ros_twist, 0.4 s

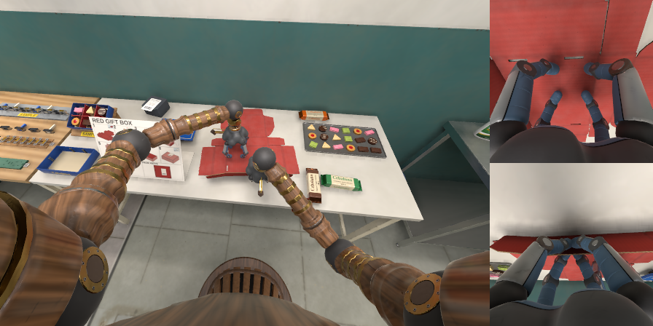R 590 -24 903, 36 1 -93, 64 73 25, 3, tips 0 -10 178, 11 0 178, 0 12 179, -12 2 178. L 744 110 877, 0 0 -100, 66 75 0, 71, tips 0 46 180, 44 -1 180, -1 -45 180, -45 0 180. Base. Head 5 55. Camera 110 7 1682, 57 5 -82, 9 -100 0

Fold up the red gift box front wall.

right_twist: {linear: {x: -0.002, y: 0.001, z: 0.000}, angular: {x: 0.01, y: 0.00, z: -0.13}}
right_gripper: {position: 0.000}
right_thumb: {thumb_x: 0.000, thumb_y: 0.000, thumb_z: 0.000}
right_index: {index_x: 0.002, index_y: 0.003, index_z: 0.000}
right_middle: {middle_x: -0.002, middle_y: 0.004, middle_z: 0.004}
right_ring: {ring_x: -0.003, ring_y: 0.000, ring_z: 0.000}
left_twist: {linear: {x: 0.001, y: -0.001, z: -0.016}, angular: {x: 0.00, y: -0.01, z: -0.02}}
left_gripper: {position: 0.071}
left_thumb: {thumb_x: 0.000, thumb_y: 0.000, thumb_z: 0.000}
left_index: {index_x: 0.000, index_y: 0.003, index_z: -0.001}
left_middle: {middle_x: 0.003, middle_y: 0.001, middle_z: -0.003}
left_ring: {ring_x: 0.000, ring_y: 0.000, ring_z: 0.000}
cmd_vel: {linear: {x: 0.000, y: 0.000}, angular: {z: 0.000}}
head: {pan: 0.00, tilt: 0.00}
